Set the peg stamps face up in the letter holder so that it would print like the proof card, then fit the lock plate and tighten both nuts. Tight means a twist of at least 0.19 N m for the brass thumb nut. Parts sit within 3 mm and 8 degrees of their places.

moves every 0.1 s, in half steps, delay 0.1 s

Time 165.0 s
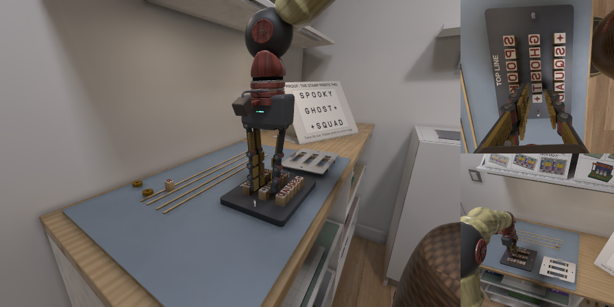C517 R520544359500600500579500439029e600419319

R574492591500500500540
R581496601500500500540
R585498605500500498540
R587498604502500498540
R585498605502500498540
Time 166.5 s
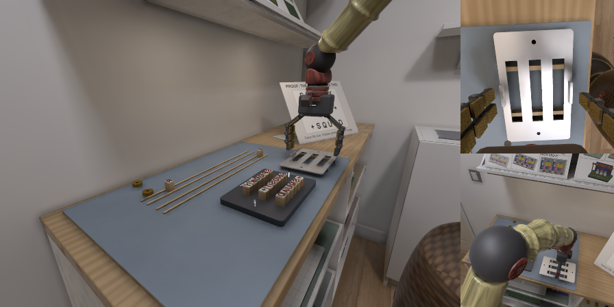C517 R564551415500600499579500439132e604423338

hold
hold
hold
R502500500
R502504500
R502508500
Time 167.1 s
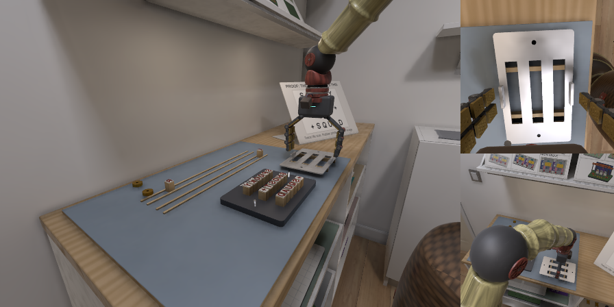C517 R564552415500600500579500439132e604423338

R502508500
R502510500
R502510500
R502510498
R502506498
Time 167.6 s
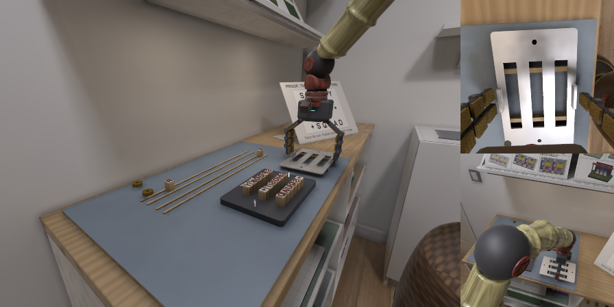C517 R564555415500600500579500439132e603424340

R502504498
hold
hold
R502498500
hold
hold
R502496500500500500484
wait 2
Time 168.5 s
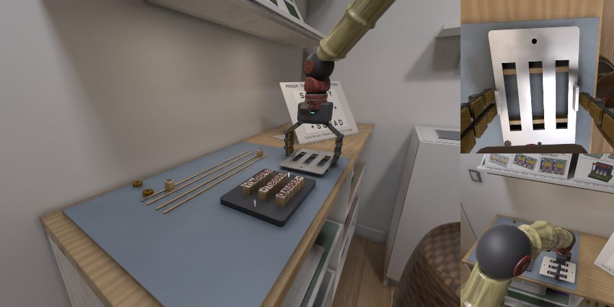C517 R564556415500600500579500439132e603424341

hold
hold
hold
hold
hold
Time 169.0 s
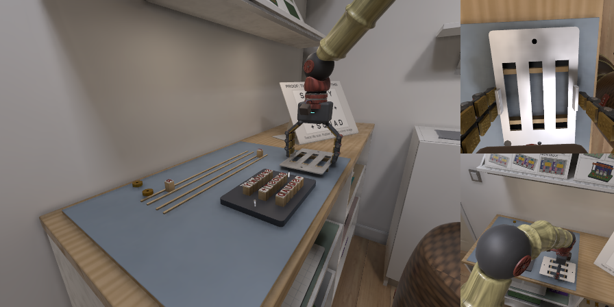C517 R564556415500600500579500439125e603424340

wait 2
R502492498
R500482496
R489466485
R478454465
R456456439
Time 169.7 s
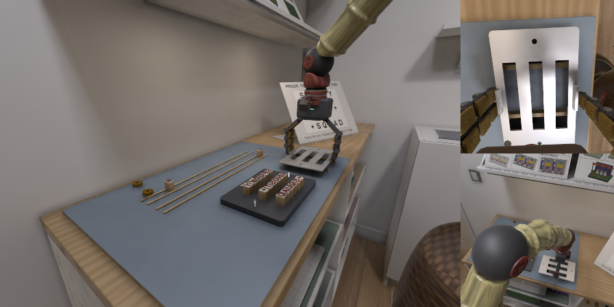C517 R560550411500600500579500439125e604422336

R436468416
R421484395500500500500
R412492386
R408496380
R408496380
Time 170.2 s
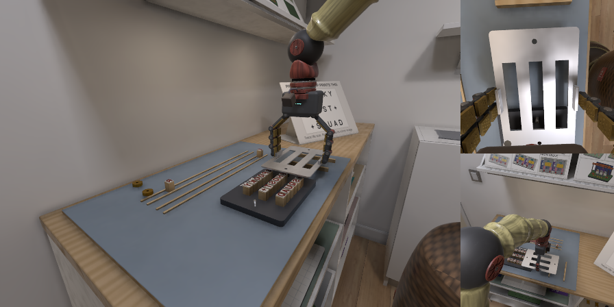C517 R541547387501600502579500439125e603420325

R416498387
R425498401
R445502426
R463502450
R482502475
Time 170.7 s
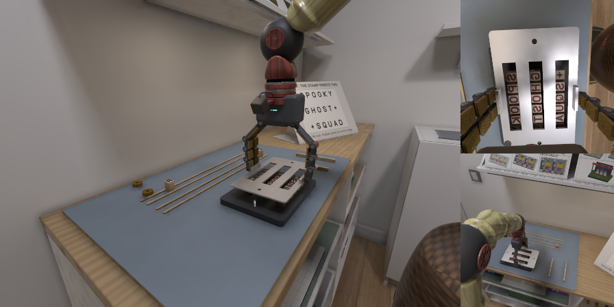C517 R524548365501600501579500439125e599420321

hold
R502498498
R502498500500500502500
hold
hold
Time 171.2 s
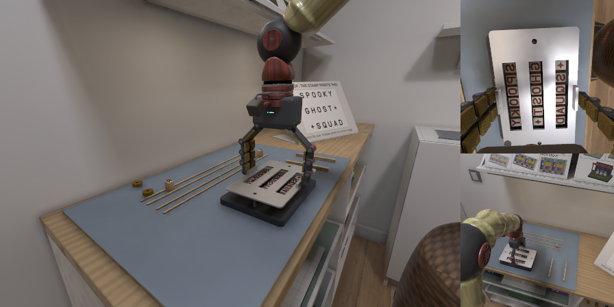C517 R523549364500600500579500439125e599420321

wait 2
R502498500
R502500500
R502502500
R504502500
R504504500
R504506500
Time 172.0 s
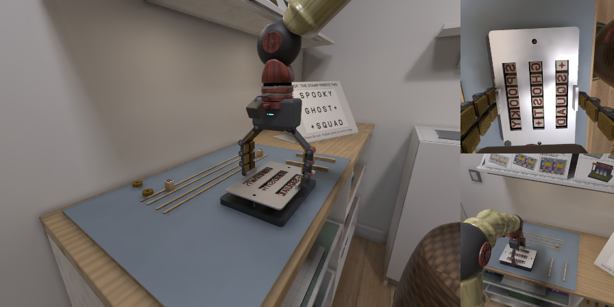C517 R523550364500600500579500439125e598420321

R502508500
R502508500
R502508498
R504506498
R504508498
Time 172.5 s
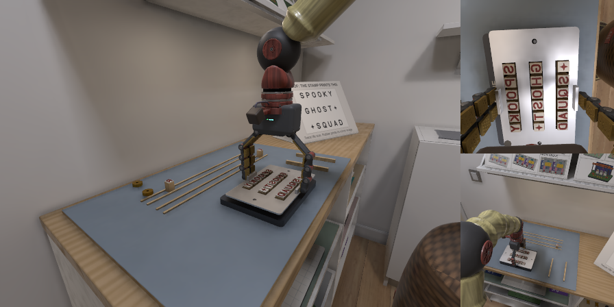C517 R523553364500600500579500439125e597421322

R502508500
R502508500
R502504500
hold
hold
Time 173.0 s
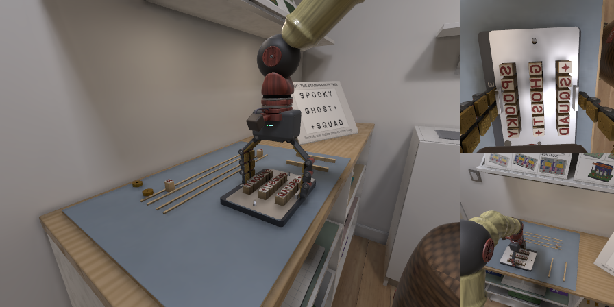C517 R523555364500600500579500439125e595422323

R502498500502500500510
hold
hold
hold
hold
hold
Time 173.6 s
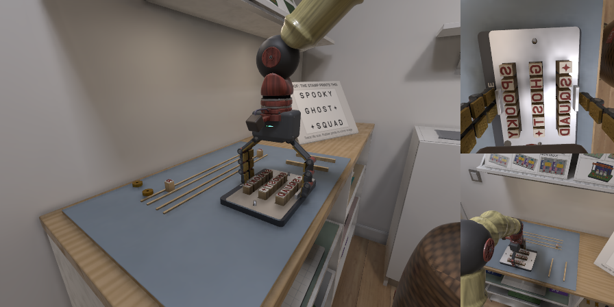C517 R523555364500600500579500439132e595422323

hold
hold
R502490500
R502480500500500502460
R502462500500500502460
R504450500500500500460
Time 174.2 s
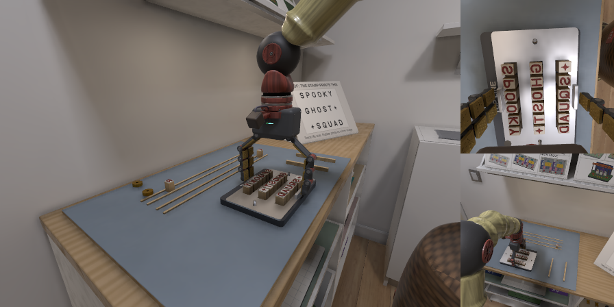C517 R523552364500600500579500439132e597421321

R502448500
R498458498498498498500
R484474499498488500460
R466488502500476500460
R438496504500458500460
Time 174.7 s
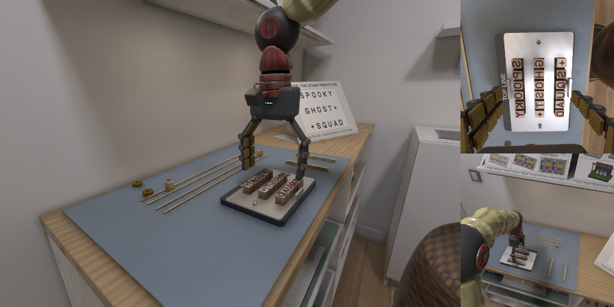C517 R518544364500600500585500448098e598420321

R412498506500440500460
R388498505500426500460
R376496506500418500460
R372496507500414502461
R372496507500412502500
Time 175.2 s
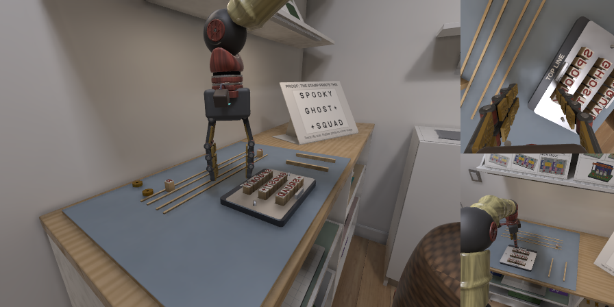C517 R491544366501600500600499506057e577426328

R372496507500412502500
R370496509498414502500
R372498509498416502500
R378498508500418502500
R398506505500430504500
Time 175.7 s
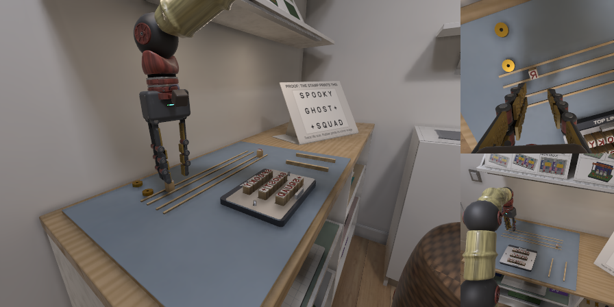C517 R459544368502600500569499572036e552440333

R422514503500446504500
R452524503500466504500
R476524502500482502500
R494518500500494502500
hold
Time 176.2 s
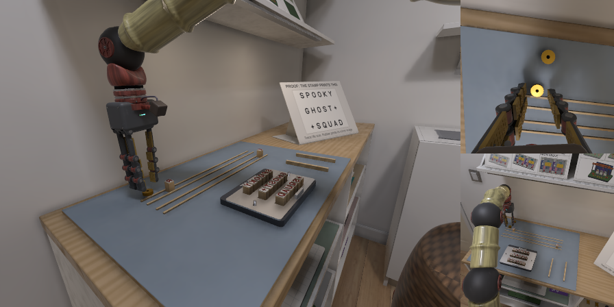C517 R447550368501600500546500589036e542450336

hold
hold
hold
R502498500500504500500
R502498500500512500500
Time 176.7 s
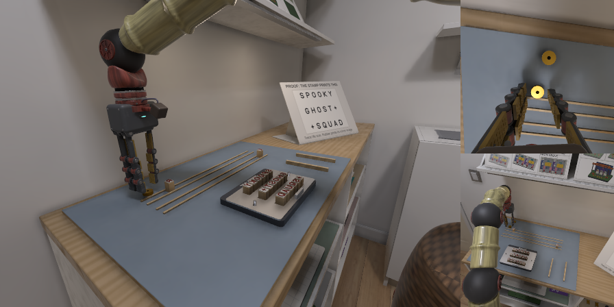C517 R447550368500600500547500588036e542449335

R504496498500530500500
R504496498500550500500
R504496498502572502500
R504496500502590502500
R504494500500600500500
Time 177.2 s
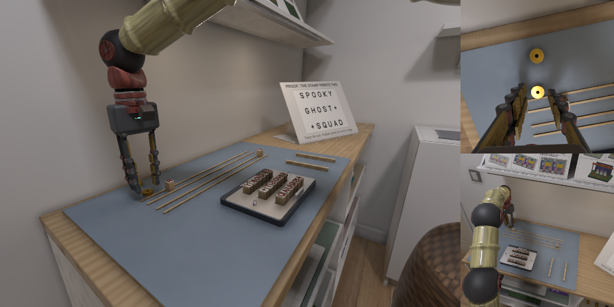C517 R447550368500600500588500548036e543449335

R504496500500604500500
R502498500500604500500
R504496498500604502500
R504494500500596502500
R504494500502586502500
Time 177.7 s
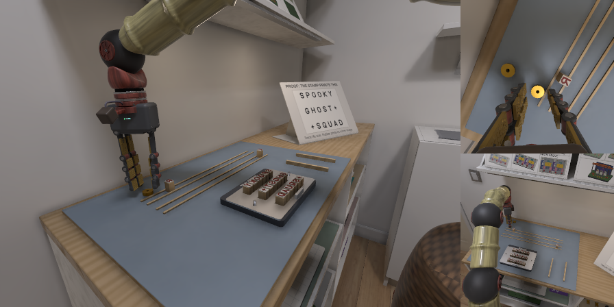C517 R447550368500600500593500464036e543449335

R502498500500564500500
R502498498500544500500
R504498500500522500500
hold
R504496498500502500500
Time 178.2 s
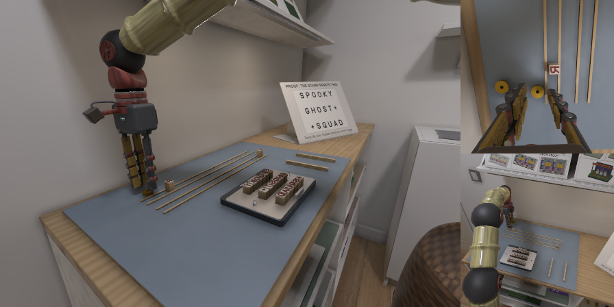C517 R447550368500600500580500440036e543449335

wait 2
R502496500
hold
R504496500500498500500
R504494500500492500500
R502494500500480502500
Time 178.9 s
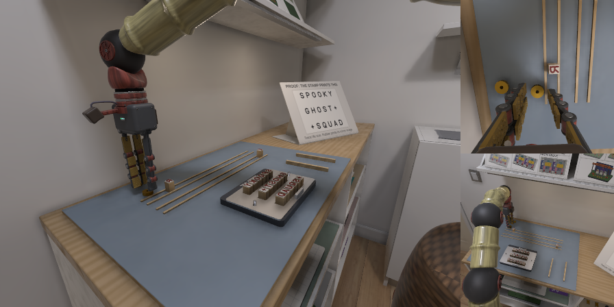C517 R447550368501600500581499441036e543449335

R502494500500462502500
R504496498500438500500
R504496498500416500500
R502496498500404500500
R502496500500398500500
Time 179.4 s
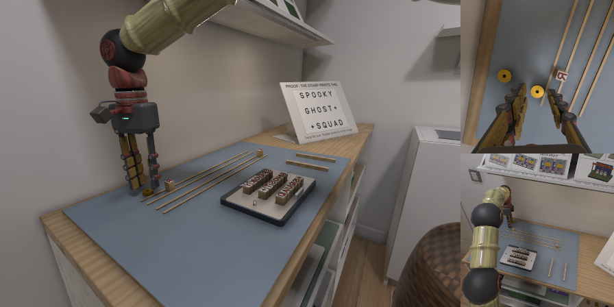C517 R447550368500600500599500485036e543449335

R504496500500396498500
R504496500500396498500
R502496500500400500500
R502496500500406500500
R504496500500424500500
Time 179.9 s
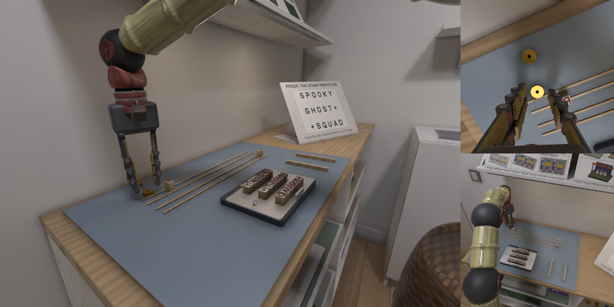C517 R447550368500600500568500573036e543449335

R504496498500446500500
R502496498500468500500
R502496500500484500500
hold
R504498500
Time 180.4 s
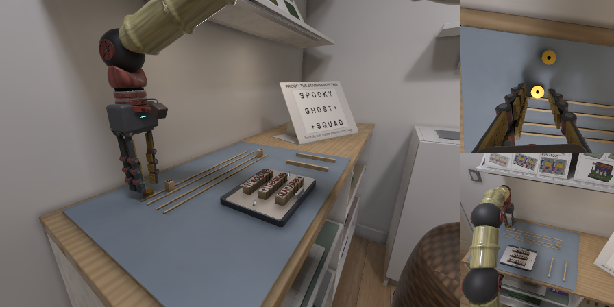C517 R447550368500600500545500589036e543449335

hold
hold
hold
R502500500
R502506500
R504510500
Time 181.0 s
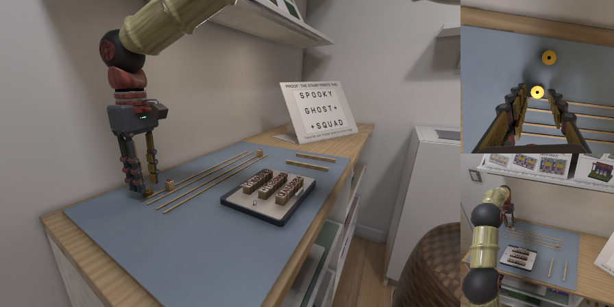C517 R447551368500600500546500589036e542450335

R504510500
R504508500
R504508498500500500476
R504506498
hold
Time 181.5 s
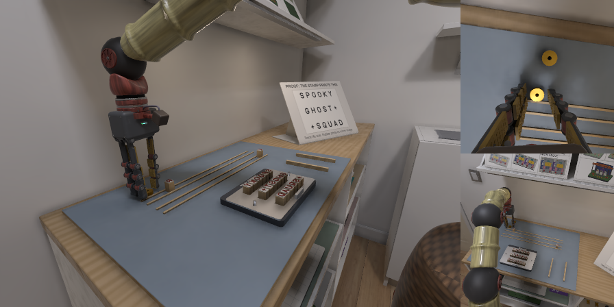C517 R447554368500600500546500589036e542451336

R502498500
hold
hold
hold
hold
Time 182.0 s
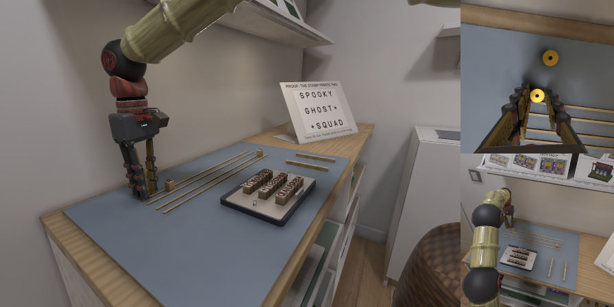C517 R447554368500600500546500589024e542451336

hold
hold
R504490500
R504480500
R504460500
R508448499500502500500
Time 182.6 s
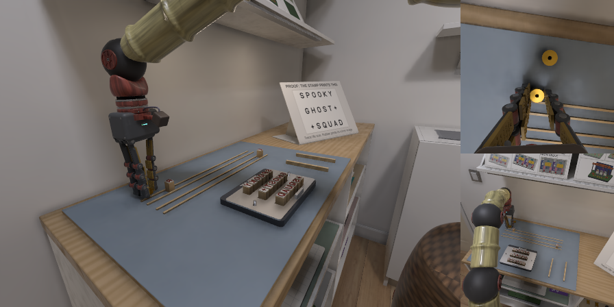C517 R447553368500600500546500589023e543449335

R522446501500510500500
R544458505500518500500
R579474511500534500500
R611486515500548500500
R638492519500560500500
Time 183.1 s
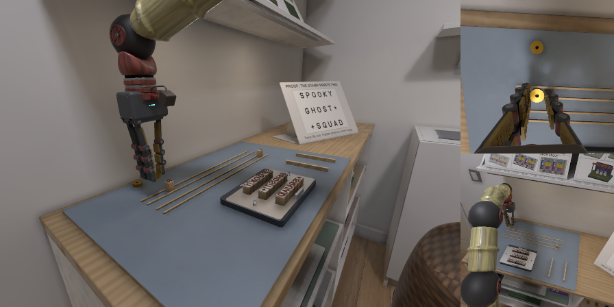C517 R461543370500600500564500576023e555439334

R652494520500564500500
R658496521500568498500
R658498521500568498500
R656496522500570498500
R656496522498568498500
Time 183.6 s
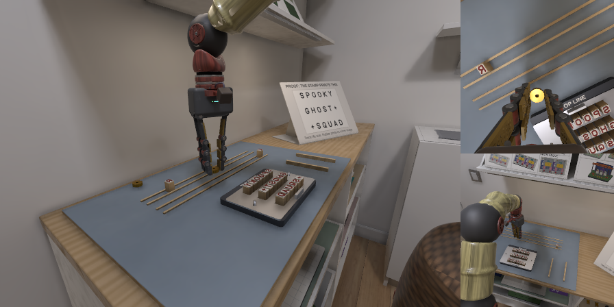C517 R495543375499600500594501534023e582425330

R654496522498568498500
R648498520500564496500
R625500516500556496500
R597502514502544496500
R563508510500528496500
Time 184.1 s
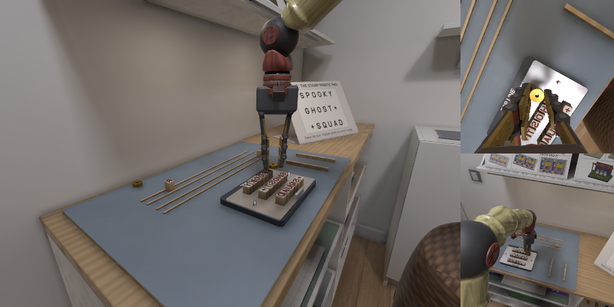C517 R530543380499600500598501480023e602419323

R534512506500514498500
R512508501
R504502500
hold
hold
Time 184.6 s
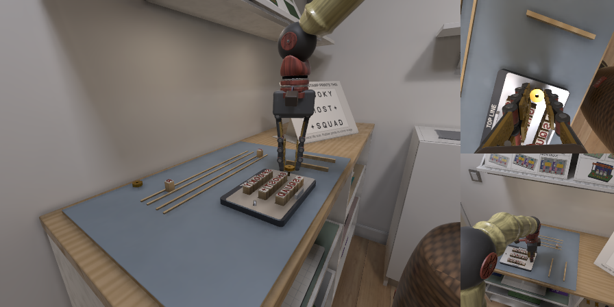C517 R537546381500600500596500471023e603419323

R502498502
hold
R502502502
R502502500
R502504500
R502504500
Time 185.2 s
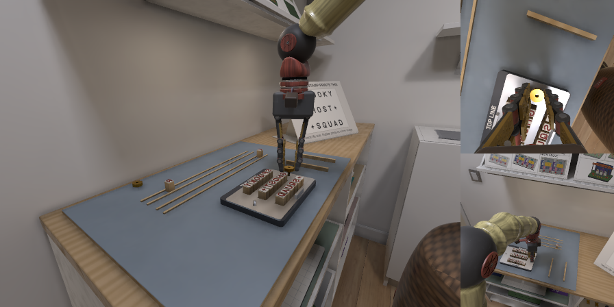C517 R536547382500600500596500471023e602420324

R504506500
R502506500
R502506498
R502504498
R502496500
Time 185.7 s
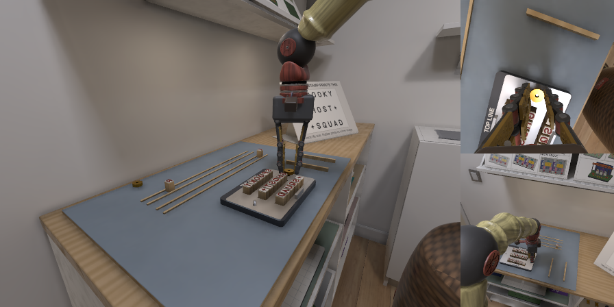C517 R536549382500600500596500471023e602420324

hold
hold
hold
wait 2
R502496500500530500500
R502498500500562500500
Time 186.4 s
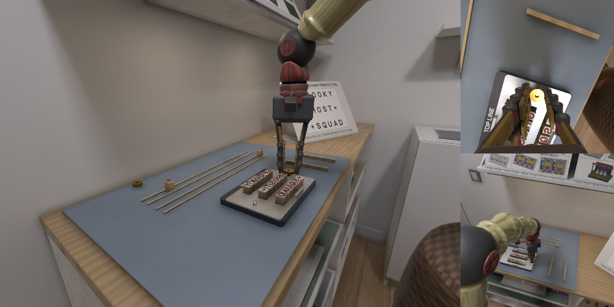C517 R536549382500600500591500459023e602420324

R502498500502592500500
R502498500502608500500
R502498500502616500500
R502498500500618502500
R502498500502620502500
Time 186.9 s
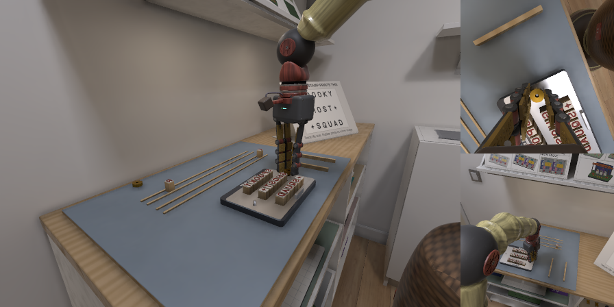C517 R536549381500600500530500405023e601420325

R502498500502618500510
R502498500502602500504
R502498500500576500500
R502498500500520502500
R502498500500460500500
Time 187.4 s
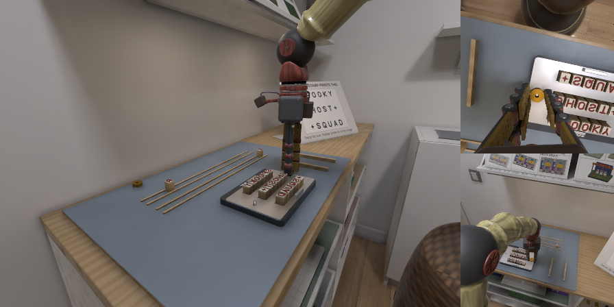C517 R536549382500600499464499407027e601420325

R504496498502414500500
R504496498500392500500
R504496498500382500500
R502496500500380500500
R502496500500380500500
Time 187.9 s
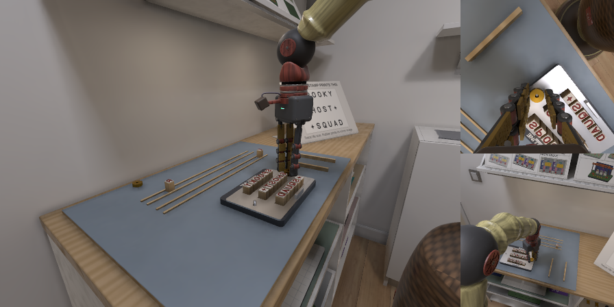C517 R536549381500600500555500417027e602420324

R502498500498384500488
R504498500498398500500
R504496500500424500500
R502496500500482500500
R502496500500540500500
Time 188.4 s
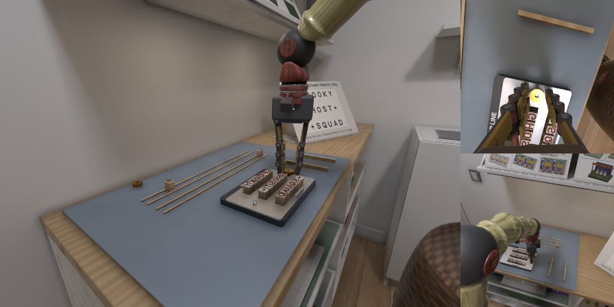C517 R536549381500600500591500459024e602420324

R502498500500586500500
R502498500502608502500
R502498500502618502500
R502498500500618500500
R502498500500618500500
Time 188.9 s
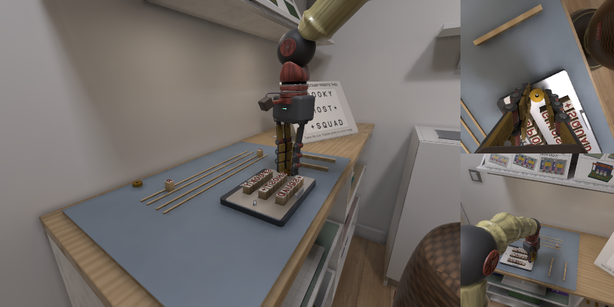C517 R536549381500600500529500404023e601420325

R502498500502616500510
R502498500502604500504
R502498500502580500500
R502496500500538502500
R502496500500500502500
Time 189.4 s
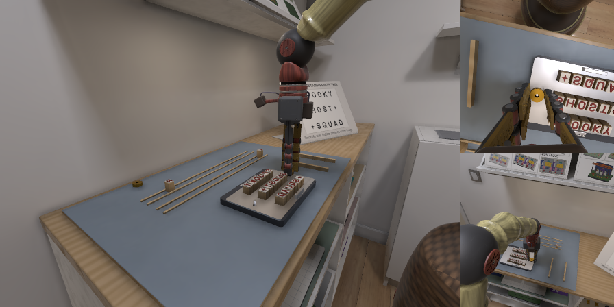C517 R536549382500600500456500410028e601420325

R504498500500480500500
R504498498500474500500
R502496498500474500500
R502496500500468500500
R502496500500438500500
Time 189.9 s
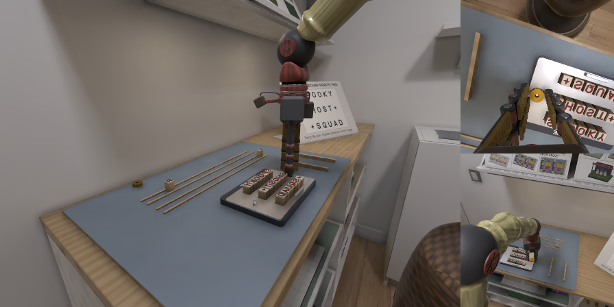C517 R536549381500600500480500402028e601420325

R504498500500406500500
R504496500500386500500
R504496500500382500500
R502496500500380500500
R502498500500384500487
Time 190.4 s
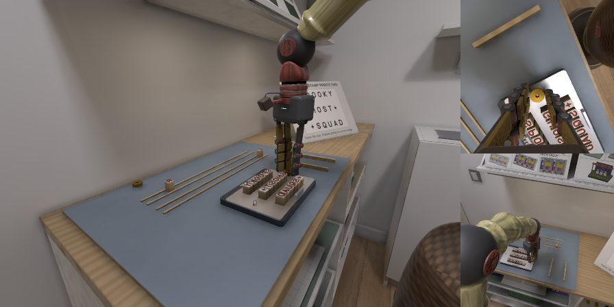C517 R536549382500600500563500423028e602420324

R502498500498398500500
R504498500498422500500
R504496500500480500500
R502496498500540500500
R502496498502586500500
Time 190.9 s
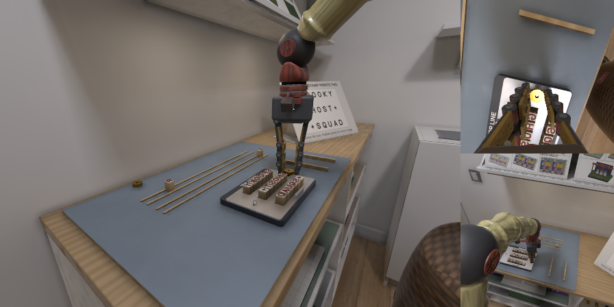C517 R537549382500600500588500453024e601420325

R502496498500608502500
R502496498502618502500
R502496500500620502500
R500496500500620500500
R500496500500616500510
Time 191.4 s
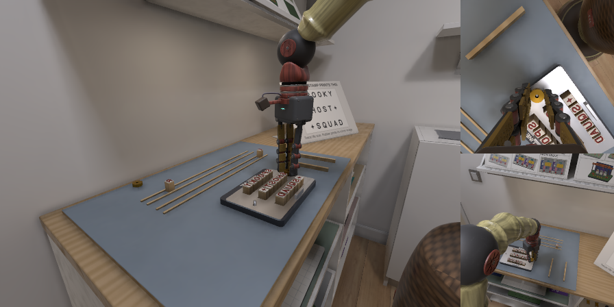C517 R537549381500600499499499400023e601420325

R500496500502602500504
R502496500502578500500
R502496500502520502500
R502496500500460502500
R504498500500414500500
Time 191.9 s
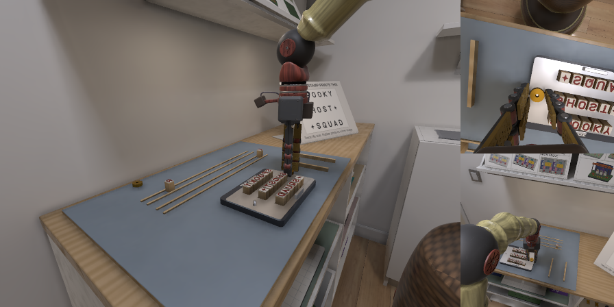C517 R536549381500600500477500403028e602420324

R504496500500392500500
R502496500500382500500
R502496498500380500500
R502498498500380500500
R504498500498384500488
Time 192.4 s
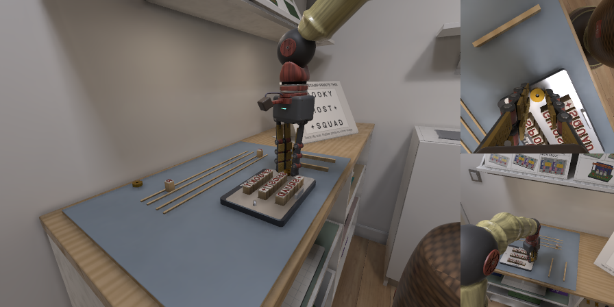C517 R536549381500600500564500423028e602420324

R504498500498398500500
R504496500500418500500
R502496500500452500500
R502496500
R502496500500498500500
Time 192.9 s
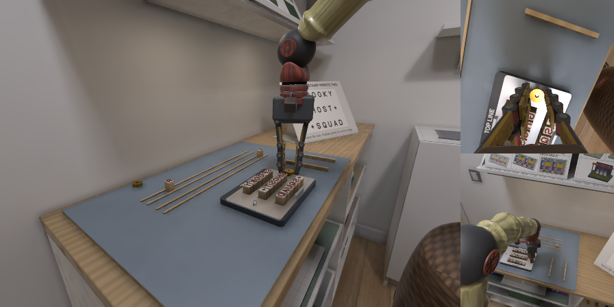C517 R536549381500600500596500471024e601420325

hold
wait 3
R502496500500528500500
R502496500500560500500
R502496500502592500500
R502496500502608500500
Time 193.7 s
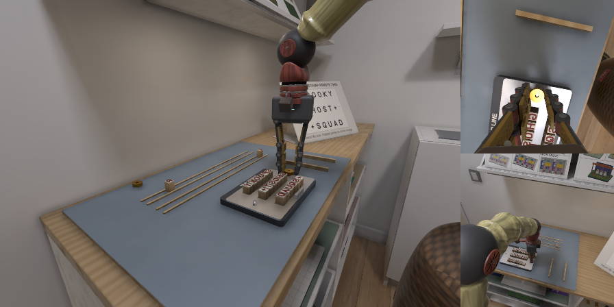C517 R536549381500600500579500439023e601420325

R502496500502618500500
R502496500500618502500
R502496500502618502500
R502496500502616500510
R502496500502604500504
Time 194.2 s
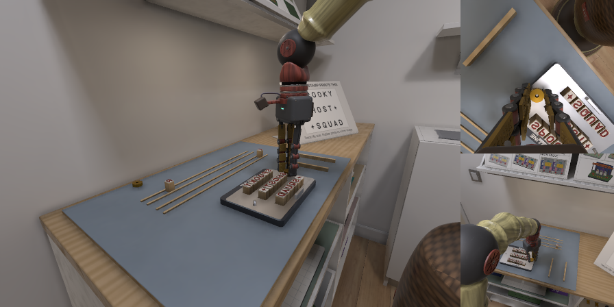C517 R536549381500600500499500400023e601420325

R502496500500578500500
R502496500500518500500
R504498500500460500500
R504498498500414500500
R504498498500392500500
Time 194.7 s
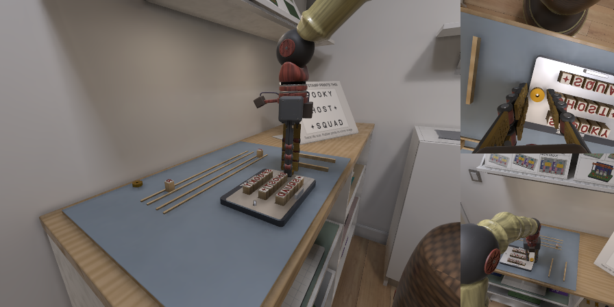C517 R536549382500600500477500403029e601420325

R502496500500382500500
R502496500500380500500
R502496500498380500500
R504498500498384500488
R504498500500398500500
